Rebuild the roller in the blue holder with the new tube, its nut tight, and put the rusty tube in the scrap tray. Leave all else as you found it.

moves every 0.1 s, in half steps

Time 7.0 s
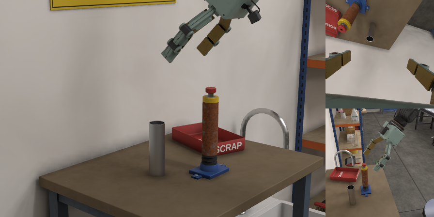C514 R517550600443576531449497414176e631397531

R500500500500500500460
R504500508494510501460
R512502520486524502460
R514502524482532504500
R512500520479534504500
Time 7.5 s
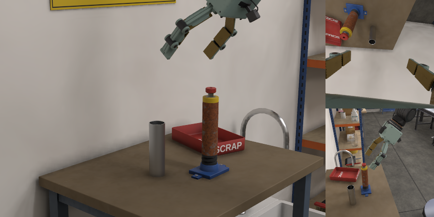C514 R519550603447578533434487426171e631398532

R509498517480534502500
R509498517480536502460
R513500523476546504460
R515500527473556509460
R515500527471560510460
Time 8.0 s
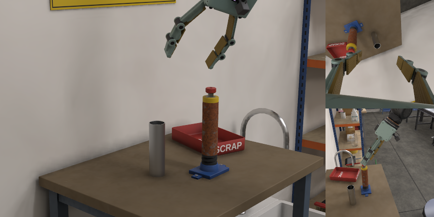C514 R523551609457583535412468466112e630398533

R515500527471562508460
R514500524473562509460
R514502524474562510460
R514502524474562510470
R514502524475564509500
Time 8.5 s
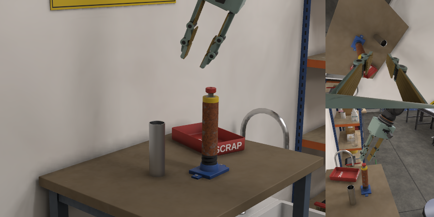C514 R526551615469589533414459529046e628400536

R514506524475564509500
R514504524477564510500
R514504524480564509500
R514506524480564509500
R514506524480566509500
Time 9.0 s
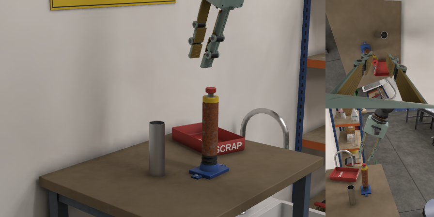C514 R530552622480594529453465581046e625403541

R514506524480566509500
R514506521481566508500
R515508522482566506500
R513510523482566506500
R514510521482566506500
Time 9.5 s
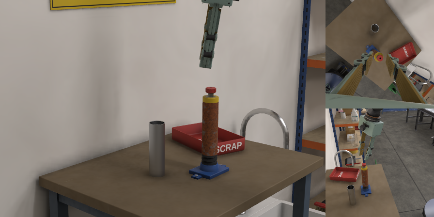C514 R534554628489597521513480597046e622408548

R513512523483566505500
R511514521485566503500
R511514519485566503500
R512518517485568503500
R510522516486568502500
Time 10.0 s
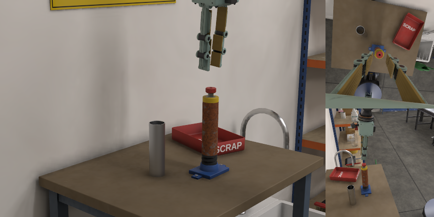C514 R537558632495599512565494576046e619414556

R506524512486566502500
R505526507487564500500
R503528502488560499500
R498532499490548497500
R498530499493530499500
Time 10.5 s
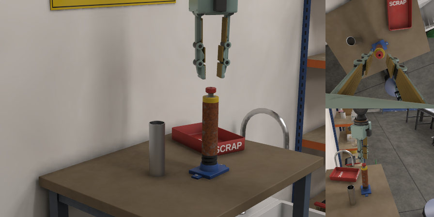C514 R538566634500600501596500526046e614421564

R500518497496514499500
hold
hold
hold
R500518500
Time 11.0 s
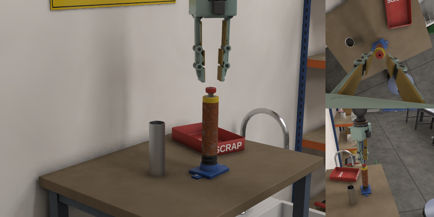C514 R538567634500600500597500523046e613423566

R500536500
R500546500
R500538500
R500522500502500501500
hold
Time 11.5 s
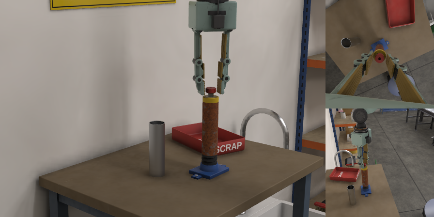C514 R538576634500600500597500523046e610426568

hold
hold
hold
R500500500500500500460
R500500500500500500460
R500500500500500500460
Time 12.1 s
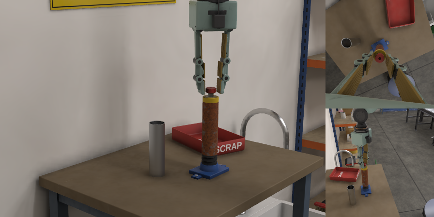C514 R538576634500600500597500523038e611426568

R500498500500500500462
hold
hold
hold
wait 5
R500496500500486500500
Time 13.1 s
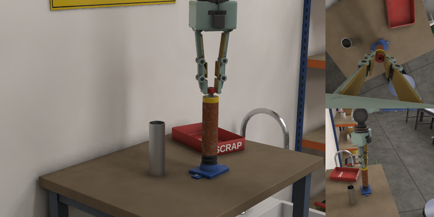C514 R538576634500600500597500524028e611426568

R500496500500470500500
R500496500500446500500
R500496500500426500500
R500496500500418500500
R500496500500416500500
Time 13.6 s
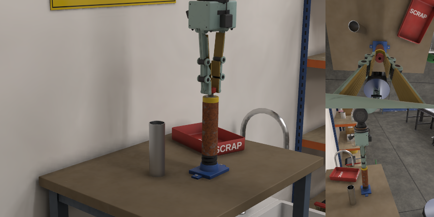C514 R538576634500600500567500574028e611426568

R500496500500416500500
R500496500500418500500
R500496500500418500500
R500496500500418500500
R500496500500418500500
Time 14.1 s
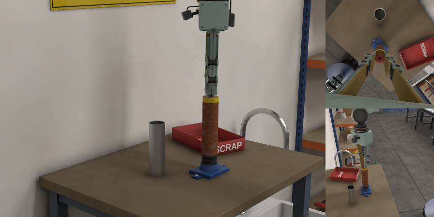C514 R538576634500600500495500600028e611426568

R500496500500418500500
R500496500500418500500
R500496500500418500500
R500496500500420500500
R500496500500418500500
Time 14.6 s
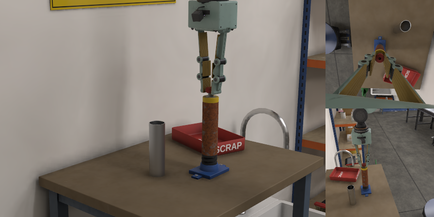C514 R538576634500600500426500568028e611426568

R500496500500418500500
R500496500500418500500
R500494500500418500500
R500494500500418500500
R500492500500418500500
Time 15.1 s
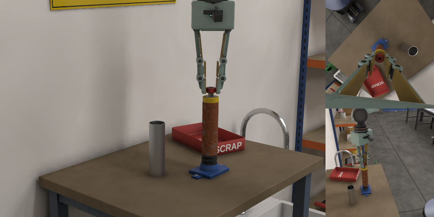C514 R538576634500600500400500496028e611426568

R500492500500418500500
R500492500500418500500
R500492500500424500500
R500492500500452500500
hold
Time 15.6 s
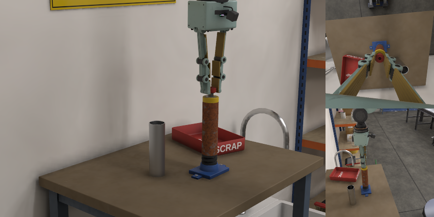C514 R538576634500600500420500440028e611426568

hold
hold
R500494500500514500511
R500496500500530500500
R500498500500552500500
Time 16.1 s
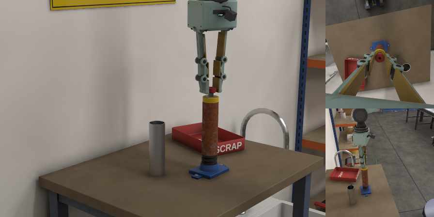C514 R538575634500600500411500453038e611426568

R501500498500570500500
R501502498500580500500
R500500500500580500500
R500500500500580500500
R500502500500580500500
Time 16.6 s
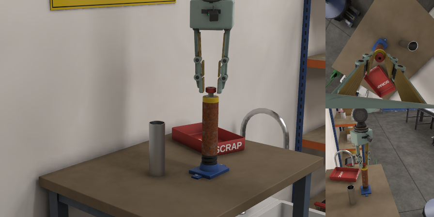C514 R538576634500600500404500526039e611426568

R500502500500580500500
R500500500500580500500
R500500500500580500500
R500500500500580500500
R500500500500580500500
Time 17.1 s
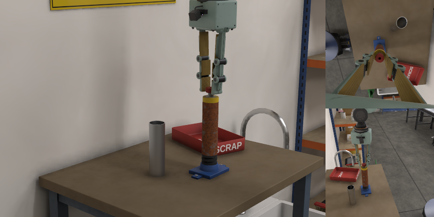C514 R538576634500600500448500586039e611426568

R500500500500580500500
R500500500500580500500
R500500500500580500500
R500500500500580500500
R500500500500580500500
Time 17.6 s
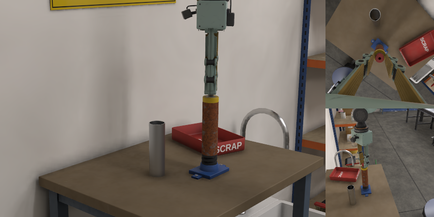C514 R538576634500600500522500598039e611426568

R500500500500580500500
R500500500500580500500
R500500500500580500500
R500500500500580500500
R500500500500582500500
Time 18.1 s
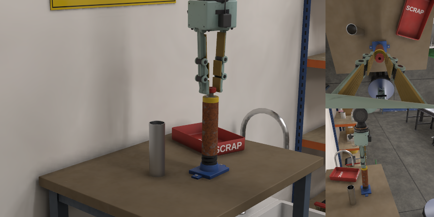C514 R538576634500600500584500555039e611426568

R500500500500582500500
R500500500500580500500
R500500500500580500500
R500498500500580500500
R500500500500580500500
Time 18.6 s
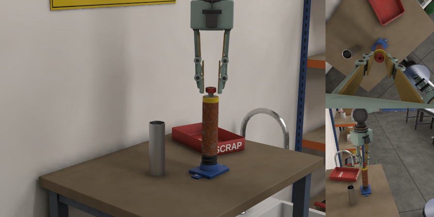C514 R538576634500600500598500482039e611426568

R500500500500580500500
R500500500500580500500
R500500500500580500500
R500500500502580501500
R500500500502580501500
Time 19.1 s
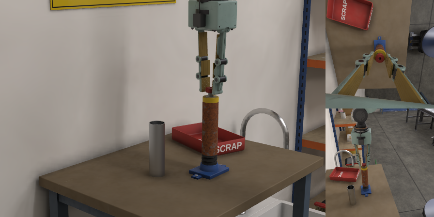C514 R538576634500600500558500419039e611426568

R500498500500580500500
R500500500500580500500
R500502500500580500500
R500500500500580500500
R500500500500580500500
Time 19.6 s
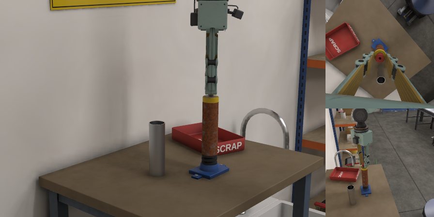C514 R538576634500600500486500401039e611426568

R500500500500580500500
R500500500500570500500
R500500500500540500500
hold
hold
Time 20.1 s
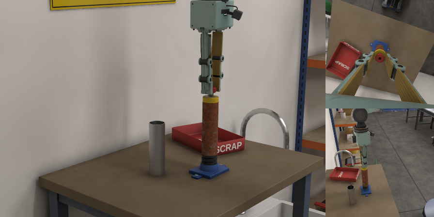C514 R538576634500600500448500415039e611426568

hold
hold
hold
R500502500
hold
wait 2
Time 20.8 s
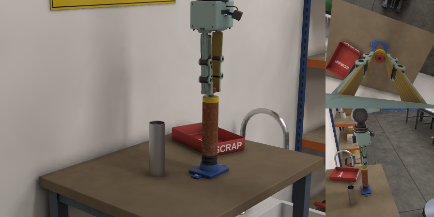C514 R538576634500600500448500414039e610426568

R500500500500488500461
R500500500500470500500
R500500500500448500500
R500500500500430500500
R500500500500422500500
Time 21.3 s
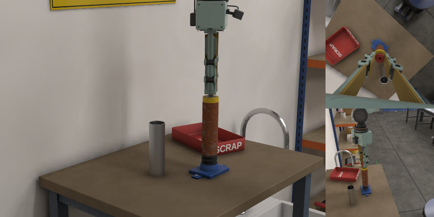C514 R538576634500600500490500401029e610426568

R500500500499420502500
R500500500499418502500
R500500500500420500500
R500500500500420500500
R500500500500420500500
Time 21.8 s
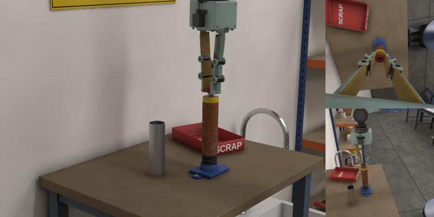C514 R538576634499600500562500421028e611426568

R500500500500420500500
R500500500501418498500
R500500500500420500500
R500500500500420500500
R500500500500420500500
